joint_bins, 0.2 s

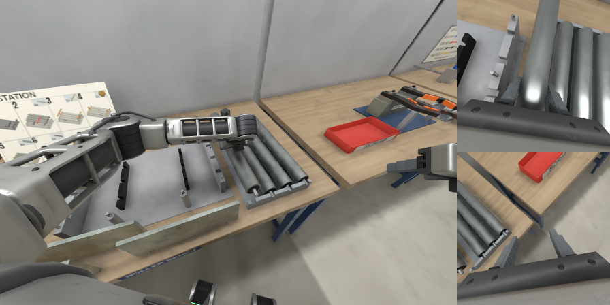R joints 10 69 6 135 -118 92 42, 401 -342 232, 54 -4 -84, -7 -100 0, 62. L joints 70 18 -87 85 -144 91 100, 556 102 88, 50 31 -81, 52 -85 0, 50. Torso joints 434. Base. Head 11 46. Camera 120 16 504, 68 14 -72, 20 -98 0

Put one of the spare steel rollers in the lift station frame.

128 128 128 128 128 128 128 144 141 136 138 144 140 141 118 92 128 128 128 128 128 128
